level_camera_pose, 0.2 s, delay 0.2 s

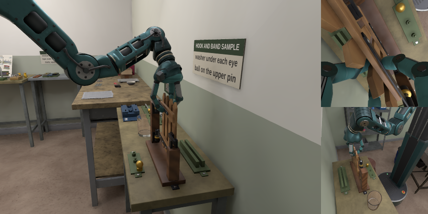R 27 217 707, 0 100 -4, -68 3 74, 18, tips 0 -16 150, 18 10 151, -14 8 150. Camera 1277, 0 29 96, 100 -1 0
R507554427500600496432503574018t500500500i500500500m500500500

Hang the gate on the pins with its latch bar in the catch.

R507556427500600496432503574003t502515491i469479474m524495487
